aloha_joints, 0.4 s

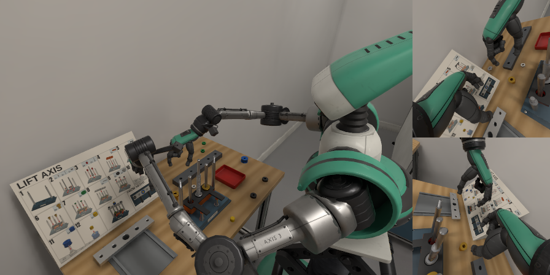R joints 81 21 -67 90 60 -60 25, 573 88 956, 5 19 -98, 74 65 16, 32, tips 15 14 125, 15 79 126, 6 44 74, -10 40 66, -21 39 60. L joints 71 47 -43 87 79 -77 -17, 604 218 964, 0 -1 -100, -71 71 0, 66, tips 16 -6 124, 24 -87 125, 7 -88 125, -10 -40 66, -22 -40 59. Torso joints 213. Base. Camera 160 678 1498, 39 -77 -51, -89 -46 1
[1.233, 0.820, -0.754, 1.514, 1.376, -1.340, -0.290, 0.69, 0.016, -0.006, 0.124, 0.024, -0.087, 0.125, 0.007, -0.088, 0.125, -0.010, -0.040, 0.066, -0.022, -0.040, 0.059, 1.416, 0.370, -1.176, 1.578, 1.047, -1.048, 0.443, 0.34, 0.015, 0.014, 0.125, 0.015, 0.079, 0.126, 0.006, 0.044, 0.074, -0.010, 0.040, 0.066, -0.021, 0.039, 0.060, 0.213, 0.000, 0.000, 0.000]

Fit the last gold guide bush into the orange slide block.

[1.233, 0.821, -0.753, 1.515, 1.377, -1.340, -0.289, 0.69, 0.015, -0.007, 0.125, 0.024, -0.088, 0.125, 0.007, -0.088, 0.125, -0.010, -0.040, 0.065, -0.021, -0.039, 0.058, 1.211, 0.285, -1.132, 1.296, 1.129, -0.885, 0.505, 0.34, 0.015, 0.014, 0.125, 0.015, 0.080, 0.126, 0.006, 0.044, 0.074, -0.010, 0.040, 0.066, -0.021, 0.039, 0.059, 0.213, 0.000, 0.000, 0.000]
